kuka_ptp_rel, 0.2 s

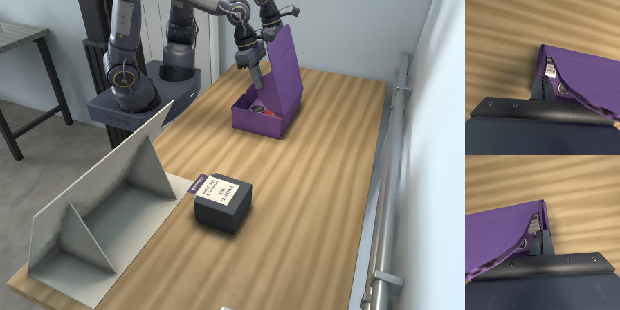R joints -42 28 -28 91 -15 52 29, 531 -115 954, 33 -1 -95, -11 -99 -3, 2. L joints -63 41 -64 90 18 52 4, 534 108 954, 33 0 -94, 9 -100 3, 2. Torso joints 406. Base. Camera 853 -1066 1459, -31 72 -62, 92 40 0

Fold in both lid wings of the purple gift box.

R: PTP_REL {A1 -7.42, A2 -3.14, A3 -5.87, A4 12.22, A5 -8.31, A6 -15.03, A7 9.20}
R: GRIP(0.0)
L: PTP_REL {A1 -6.66, A2 -2.45, A3 -2.69, A4 12.15, A5 0.72, A6 -16.18, A7 -0.62}
L: GRIP(0.3)
